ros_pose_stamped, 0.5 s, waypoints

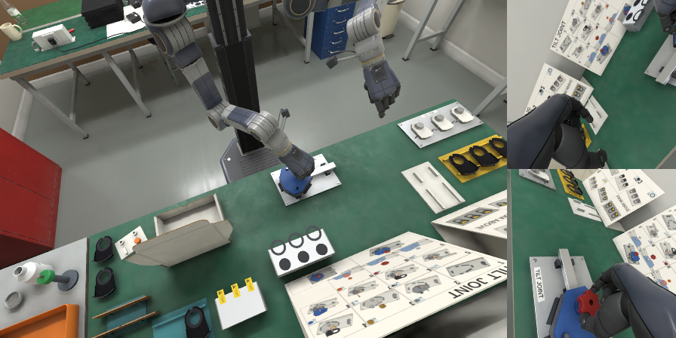R 519 30 74, -1 0 -100, 70 71 0, 17, tips 15 25 123, 16 70 125, 6 44 67, -10 40 60, -21 40 54. L 469 309 208, 7 34 -94, -98 20 0, 32, tips 15 -15 124, 15 -79 125, 6 -44 74, -10 -40 66, -21 -39 60. Base. Camera 869 -184 778, -51 9 -85, 34 93 -11
right_pose: {position: {x: 0.5191, y: 0.0300, z: 0.0741}, orientation: {x: -0.379, y: -0.925, z: 0.000, w: 0.004}}
right_gripper: {position: 0.0165}
right_thumb: {thumb_x: 0.0146, thumb_y: 0.0250, thumb_z: 0.1235}
right_index: {index_x: 0.0155, index_y: 0.0696, index_z: 0.1250}
right_middle: {middle_x: 0.0063, middle_y: 0.0435, middle_z: 0.0673}
right_ring: {ring_x: -0.0095, ring_y: 0.0403, ring_z: 0.0598}
right_little: {little_x: -0.0209, little_y: 0.0398, little_z: 0.0541}
left_pose: {position: {x: 0.4694, y: 0.3094, z: 0.2077}, orientation: {x: -0.622, y: 0.763, z: 0.110, w: 0.135}}
left_gripper: {position: 0.0316}
left_thumb: {thumb_x: 0.0153, thumb_y: -0.0148, thumb_z: 0.1243}
left_index: {index_x: 0.0153, index_y: -0.0793, index_z: 0.1253}
left_middle: {middle_x: 0.0060, middle_y: -0.0435, middle_z: 0.0742}
left_ring: {ring_x: -0.0097, ring_y: -0.0404, ring_z: 0.0659}
left_little: {little_x: -0.0210, little_y: -0.0389, little_z: 0.0595}
base: {forward: 0.0000, left: 0.0000, turn_left: 0.000}

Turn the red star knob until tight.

right_pose: {position: {x: 0.5193, y: 0.0312, z: 0.0741}, orientation: {x: -0.802, y: -0.597, z: 0.001, w: -0.001}}
right_gripper: {position: 0.0019}
right_thumb: {thumb_x: 0.0163, thumb_y: 0.0337, thumb_z: 0.1219}
right_index: {index_x: 0.0164, index_y: 0.0589, index_z: 0.1229}
right_middle: {middle_x: 0.0063, middle_y: 0.0441, middle_z: 0.0633}
right_ring: {ring_x: -0.0105, ring_y: 0.0417, ring_z: 0.0563}
right_little: {little_x: -0.0213, little_y: 0.0414, little_z: 0.0512}
left_pose: {position: {x: 0.4695, y: 0.3094, z: 0.2078}, orientation: {x: -0.622, y: 0.763, z: 0.110, w: 0.135}}
left_gripper: {position: 0.0314}
left_thumb: {thumb_x: 0.0153, thumb_y: -0.0147, thumb_z: 0.1243}
left_index: {index_x: 0.0154, index_y: -0.0786, index_z: 0.1254}
left_middle: {middle_x: 0.0060, middle_y: -0.0437, middle_z: 0.0736}
left_ring: {ring_x: -0.0098, ring_y: -0.0404, ring_z: 0.0650}
left_little: {little_x: -0.0207, little_y: -0.0388, little_z: 0.0595}
